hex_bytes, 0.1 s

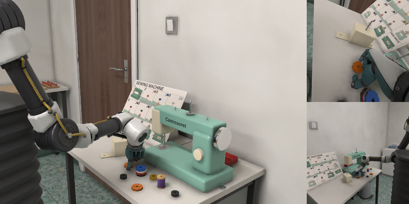R -98 559 1120, -13 99 0, 3 0 100, 34, tips 16 13 110, 15 80 111, 6 44 74, -10 40 66, -21 39 60. Base. Camera 559, 0 24 97, 100 -1 0

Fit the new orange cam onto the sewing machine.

800800800800800800B728048207E98087E07EC800800800800800800800800800800800800
